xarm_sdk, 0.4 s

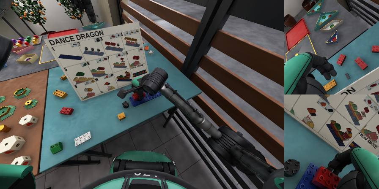R 441 42 823, -1 1 -100, 88 48 0, 26, tips 14 25 124, 24 66 125, 6 66 125, -10 43 56, -22 42 51. L 650 242 1085, -16 -9 -98, -86 -47 18, 40, tips 15 -19 124, 24 -73 125, 7 -74 126, -10 -40 65, -21 -39 59. Base. Head 3 44. Camera 162 4 1226, 57 4 -82, 5 -100 -1
right.set_servo_cartesian([440.7, 41.7, 823.1, -179.9, -0.6, 118.5])
right.set_gripper_position(227)
right.move_thumb(14.4, 25.1, 124.1)
right.move_index(23.6, 65.5, 125.1)
right.move_middle(6.2, 65.8, 124.7)
right.move_ring(-10.3, 42.6, 56.0)
right.move_little(-21.9, 42.1, 51.0)
left.set_servo_cartesian([650.1, 242.4, 1084.9, 169.4, -0.4, -61.5])
left.set_gripper_position(352)
left.move_thumb(15.2, -19.0, 124.0)
left.move_index(23.9, -73.4, 124.9)
left.move_middle(6.5, -74.2, 125.6)
left.move_ring(-10.1, -39.8, 65.4)
left.move_little(-21.3, -39.0, 59.4)
base.move(0.0, 0.0, 0.0)
head.move(3.0, 44.0)

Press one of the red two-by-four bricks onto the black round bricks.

right.set_servo_cartesian([440.8, 40.8, 813.9, -179.8, -0.5, 118.5])
right.set_gripper_position(97)
right.move_thumb(17.0, 54.0, 114.2)
right.move_index(21.6, 50.3, 120.2)
right.move_middle(5.2, 51.3, 119.1)
right.move_ring(-10.6, 42.1, 55.9)
right.move_little(-21.5, 42.1, 50.9)
left.set_servo_cartesian([650.2, 242.4, 1084.6, 169.4, -0.4, -61.5])
left.set_gripper_position(355)
left.move_thumb(15.3, -19.1, 124.0)
left.move_index(23.9, -72.7, 124.9)
left.move_ring(-10.1, -39.8, 65.6)
left.move_little(-21.0, -39.0, 59.4)
base.move(-0.1, 0.1, 0.0)
